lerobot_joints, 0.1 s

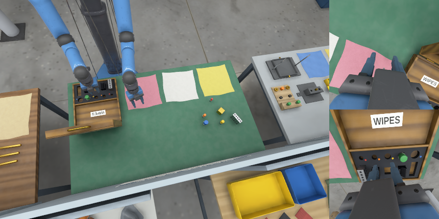R joints -20 16 93 0 -109 13, 500 -63 112, 0 1 -100, 13 -99 -1, 35. L joints -4 22 83 -7 -86 20, 636 208 115, 32 11 -94, 30 -95 -1, 48. Torso joints 801. Base. Camera 1065 222 1166, -32 13 -94, 20 98 7
{"right_j1.pos": -20.1, "right_j2.pos": 15.8, "right_j3.pos": 93.4, "right_j4.pos": 0.2, "right_j5.pos": -109.0, "right_j6.pos": 12.5, "right_grip.pos": 37, "left_j1.pos": -3.6, "left_j2.pos": 21.6, "left_j3.pos": 82.8, "left_j4.pos": -7.4, "left_j5.pos": -85.8, "left_j6.pos": 20.4, "left_grip.pos": 51, "t1.pos": 800.6, "forward.pos": 0.0, "left.pos": 0.0, "turn_left.pos": 0.0}

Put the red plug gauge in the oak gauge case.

{"right_j1.pos": -20.5, "right_j2.pos": 16.1, "right_j3.pos": 92.9, "right_j4.pos": 0.0, "right_j5.pos": -108.9, "right_j6.pos": 12.9, "right_grip.pos": 37, "left_j1.pos": -3.2, "left_j2.pos": 21.7, "left_j3.pos": 82.4, "left_j4.pos": -7.1, "left_j5.pos": -85.5, "left_j6.pos": 20.1, "left_grip.pos": 51, "t1.pos": 800.6, "forward.pos": 3.5, "left.pos": 15.0, "turn_left.pos": 0.0}
